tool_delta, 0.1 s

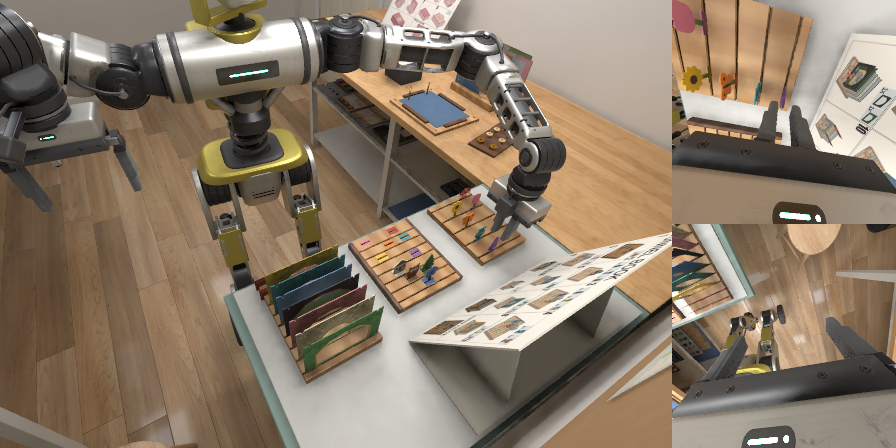R -352 360 392, 0 100 0, -92 0 -38, 110. L 386 600 540, 0 100 0, 50 0 -87, 18. Base. Camera 700, 1 73 68, 100 -2 0

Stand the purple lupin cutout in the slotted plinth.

R500500500 L500500517 B500500500
